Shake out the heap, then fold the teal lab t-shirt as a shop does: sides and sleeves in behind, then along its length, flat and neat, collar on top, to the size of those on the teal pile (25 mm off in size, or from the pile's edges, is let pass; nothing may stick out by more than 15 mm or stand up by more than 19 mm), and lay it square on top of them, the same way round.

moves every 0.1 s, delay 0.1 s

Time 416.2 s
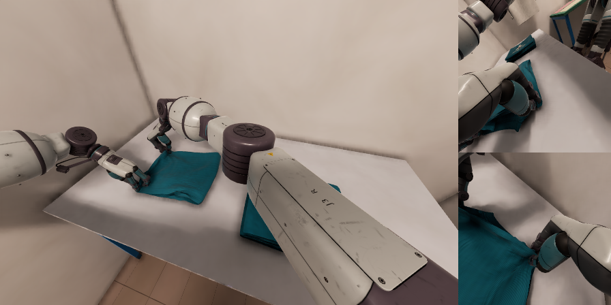C542 R415634399514599498403514520001t521540653i530562655m505560654e509562318 L403634345518598496404518519000t512446650i530442653m506421652e330549260 E509543

Rt504537486
hold
hold
hold
Lt513474489
hold
hold
Lm500505499
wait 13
R500503500
hold
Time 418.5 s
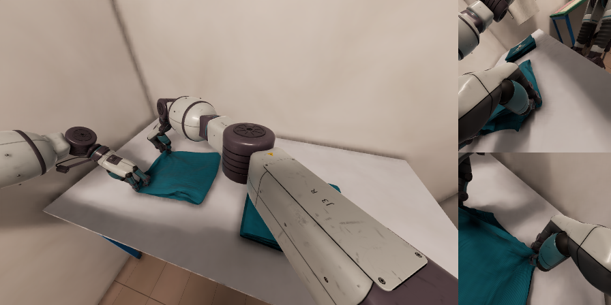C542 R415634399514599498403514520000t521541653i530562655m504558653e509562318 L403634345518598496404518519000t512444649i530443653m506420652e330549260 E509543

hold
L500503500
hold
hold
hold
L500504500
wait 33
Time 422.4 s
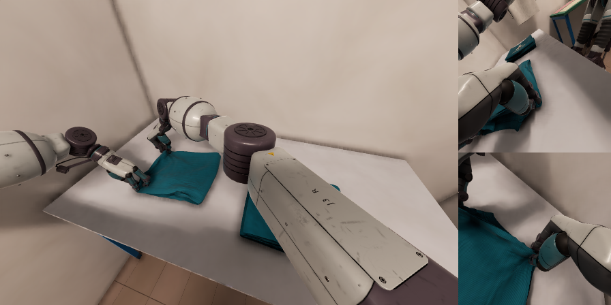C542 R415634399514599498403514520000t521541653i530563655m504558653e509562318 L403634345518598496404518519000t512444649i530443653m506420652e330549260 E509543

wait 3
R500500501 L501500500
R500497500500500501500 L501497500500500501500
R501492500500500502500t504536485 L501492500500500502500
R503488500500500503500 L502487500500501503500t513475489
R504484500500500503500 L503483500i498519490
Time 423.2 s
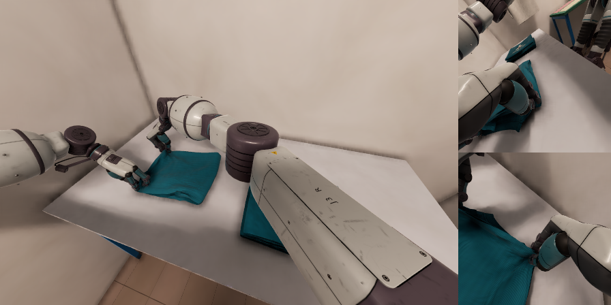C543 R415633399513599498403513520000t521542653i531563655m504557653e512561318 L403633345517599496403517519000t512443649i530443653m506421653e330549259 E509543

R505482499500501503500 L504481500501500502500m500506498
R505481499e517490507 L504481499
R505481499500500501500e514488506 L505482498500500501500
R505482499 L506482498
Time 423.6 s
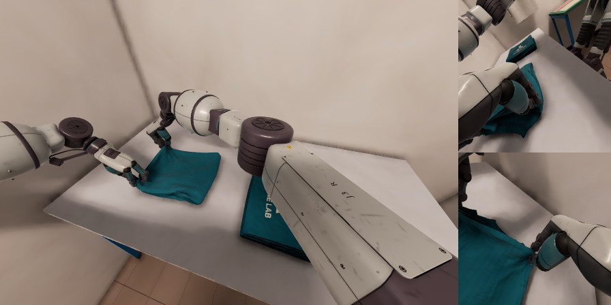C543 R417625399509600498403510521000t521542653i531563655m504557653e519559321 L404625345514599497403514520000t511441648i530447651m505420653e329547258 E509543

R506483500 L506482499500500501500i499511494
R506483500499500501500 L506483499500500501500
R505485500 L505485499500500501500
R503489499500500501500 L504488499500500501500
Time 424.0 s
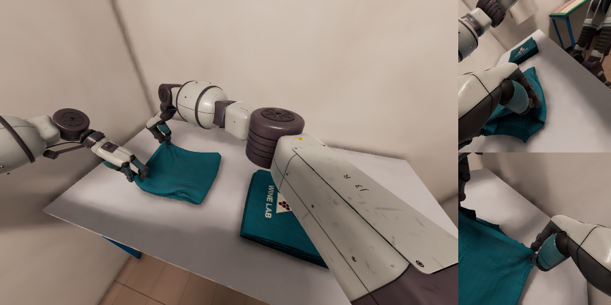C543 R419618398509600498402509520000t521542653i531563655m504557653e524555323 L407618344512599497403513520000t511440648i529452649m505419653e329545257 E509543

R502492500 L502492500
R501496500 L501496499
hold
L500500500
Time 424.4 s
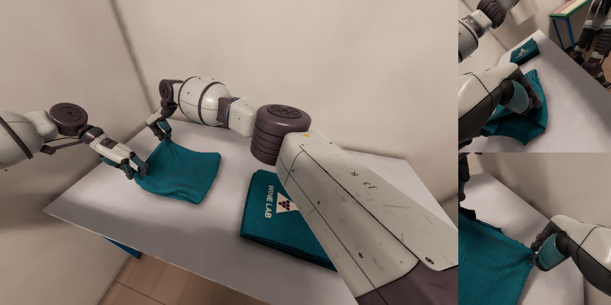C543 R420614398508600498402508520000t521542653i531563655m504557653e527553323 L408614344511599497403512520000t511440648i529452649m505419653e329545257 E509543

hold
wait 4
R499503500 L499503500
R499506500 L498507501
R497510500 L497511502
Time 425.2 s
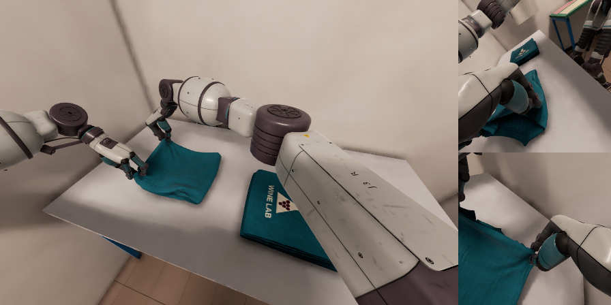C543 R420614398508600498402508520000t521542653i531563655m504557653e526553323 L408614344511599497403512520000t511440648i529452649m505419653e329545257 E509543

R496513501 L495514503500500499500
R495516501 L494517503
R496518501501499501500 L494518503500500499500
R495518501e494507497 L494518504500500499500
